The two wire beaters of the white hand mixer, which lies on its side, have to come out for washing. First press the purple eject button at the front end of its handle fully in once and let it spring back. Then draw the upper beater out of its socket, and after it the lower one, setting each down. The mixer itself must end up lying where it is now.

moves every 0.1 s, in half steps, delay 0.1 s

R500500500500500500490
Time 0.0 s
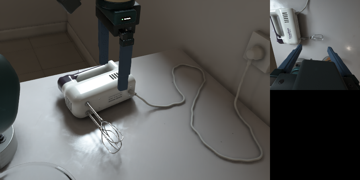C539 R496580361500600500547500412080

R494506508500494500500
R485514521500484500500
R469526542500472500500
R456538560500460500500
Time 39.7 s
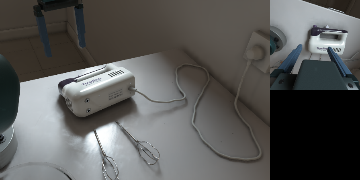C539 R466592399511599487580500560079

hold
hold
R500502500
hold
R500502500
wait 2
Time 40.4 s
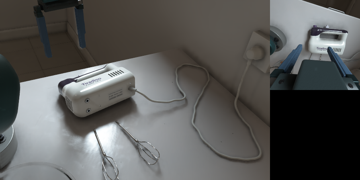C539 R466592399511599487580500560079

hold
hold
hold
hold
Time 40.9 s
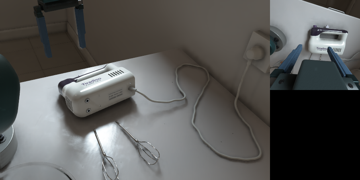C539 R466592399511599486580500560079

done
